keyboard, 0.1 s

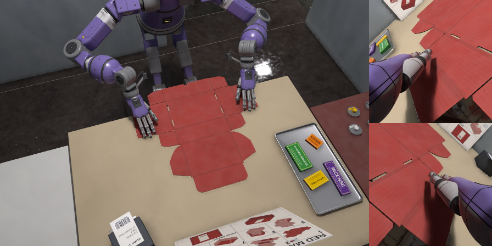R -206 1095 688, -3 100 5, 44 6 -90, 30, tips 55 104 74, 27 143 97, 4 154 101, -18 145 97. L 257 1096 825, 0 100 5, -11 -5 99, 30, tips 55 -104 74, 27 -144 96, 5 -153 101, -17 -145 97. Base. Camera 1889, -2 86 52, 100 2 0

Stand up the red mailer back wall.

R> d1 r8 s4 x2 L> d2 r8 s3 k1 x2 index 0 1 2 middle -1 1 1
